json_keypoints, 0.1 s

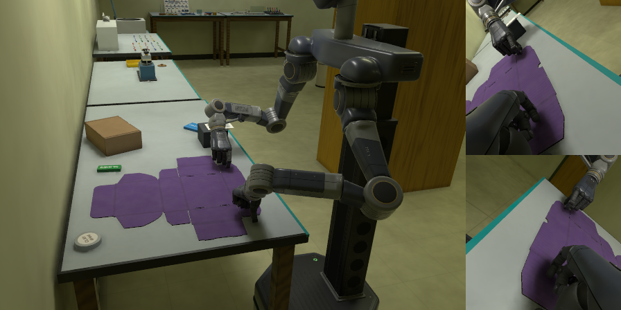R 377 -156 -1, 0 10 -99, -1 99 10, 28, tips 16 17 107, 16 77 107, 6 44 74, -10 40 66, -21 39 59. L 372 188 -1, 0 -10 -99, -1 99 -10, 28, tips 16 -17 106, 16 -77 107, 6 -43 75, -10 -40 66, -21 -39 59. Base. Camera 677 1198 677, -22 -89 -41, -97 23 2
{"right": {"points": [377.2, -167.9, 118.5, 377.2, -179.4, -3.4, 376.8, -131.6, 1.6], "thumb": [15.9, 17.1, 106.6], "index": [16.2, 76.7, 107.2], "middle": [5.9, 43.7, 73.9], "ring": [-9.9, 40.2, 65.8], "little": [-21.2, 39.3, 59.2]}, "left": {"points": [371.4, 199.7, 118.2, 371.5, 211.6, -3.6, 372.2, 163.6, 1.2], "thumb": [16.0, -17.1, 106.5], "index": [16.4, -77.2, 107.2], "middle": [6.0, -43.4, 74.6], "ring": [-9.8, -40.1, 66.3], "little": [-21.0, -38.8, 59.3]}, "base": [0.0, 0.0, 0.000]}

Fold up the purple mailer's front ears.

{"right": {"points": [377.0, -165.6, 116.9, 377.3, -174.8, -5.2, 376.4, -127.0, 0.7], "thumb": [15.9, 17.0, 106.6], "middle": [5.8, 43.7, 73.8], "ring": [-10.0, 40.5, 66.4], "little": [-21.0, 39.2, 59.2]}, "left": {"points": [372.6, 198.3, 117.5, 372.3, 208.0, -4.5, 373.0, 159.7, 1.3], "thumb": [15.7, -17.3, 106.2], "index": [16.4, -77.3, 107.1], "middle": [6.0, -43.9, 74.2], "ring": [-9.8, -40.2, 66.5], "little": [-21.3, -38.7, 59.9]}, "base": [-0.1, -0.1, 0.000]}
